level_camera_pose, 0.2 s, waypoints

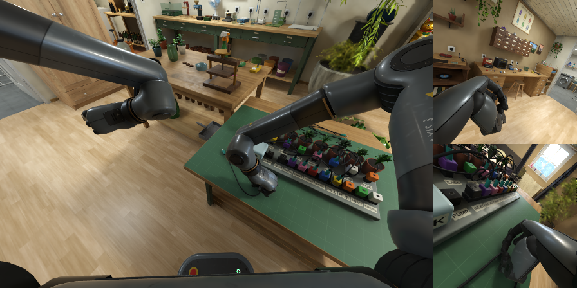R 172 523 250, 0 100 -1, 93 0 -36, 0, tips 18 37 108, 24 51 109, 6 45 63, -14 43 57. L -336 264 347, -62 55 55, 72 13 68, 0, tips 13 -48 103, 24 -46 104, 6 -44 66, -13 -42 58. Base. Head -1 47. Camera 528, 0 74 68, 100 0 0
R543631313500600499593500464000t500500500i500500500m500500500r500500500 L416566337438555555572513568000t500500500i500500500m500500500r500500500 B500500500 E500500

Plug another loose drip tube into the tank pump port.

R544631312500600499597500475000t502513493i499488492m500500501 Lt501509504i501492504m500500506r500502506
